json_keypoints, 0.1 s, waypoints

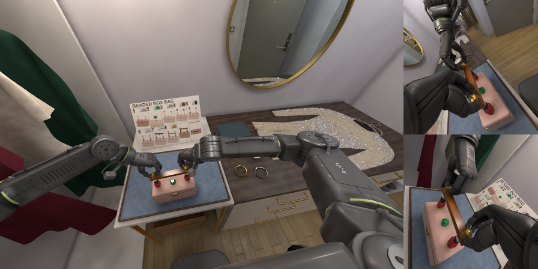R 437 -2 1051, -5 7 -100, 77 63 0, 15, tips 12 26 104, 20 53 105, 5 53 105, -8 35 48, -18 35 43. L 431 131 1050, -9 -2 -100, -15 99 0, 15, tips 13 -24 104, 20 -52 105, 5 -52 105, -8 -35 47, -18 -35 43. Base. Camera 135 -13 1539, 70 -12 -71, -17 -98 0
{"right": {"points": [443.6, -10.6, 1170.4, 423.7, -13.5, 1050.8, 450.7, 8.7, 1050.9], "thumb": [11.6, 25.6, 103.8], "index": [20.2, 53.1, 105.1], "middle": [4.8, 53.1, 104.7], "ring": [-8.2, 35.0, 47.7], "little": [-18.3, 34.6, 43.2]}, "left": {"points": [441.6, 132.7, 1169.9, 428.1, 148.0, 1050.4, 433.4, 113.5, 1050.5], "thumb": [13.5, -24.4, 104.1], "index": [20.0, -52.1, 105.3], "middle": [5.0, -51.7, 104.8], "ring": [-8.3, -35.1, 47.5], "little": [-18.2, -34.5, 43.2]}, "base": [0.0, 0.0, 0.000]}

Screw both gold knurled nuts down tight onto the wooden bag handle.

{"right": {"points": [442.9, -11.1, 1171.3, 421.3, -13.0, 1051.7, 453.5, 8.0, 1051.8], "thumb": [11.2, 23.2, 104.1], "index": [20.8, 54.9, 105.5], "middle": [4.9, 54.3, 104.8], "ring": [-8.3, 34.1, 48.4], "little": [-17.9, 34.3, 43.4]}, "left": {"points": [441.9, 131.7, 1170.4, 429.2, 149.9, 1050.9, 432.4, 111.4, 1050.9], "thumb": [13.6, -22.3, 104.3], "index": [20.0, -53.8, 105.4], "middle": [4.3, -54.2, 104.8], "ring": [-8.5, -34.7, 47.9], "little": [-17.4, -33.3, 44.3]}, "base": [0.1, -0.2, 0.000]}
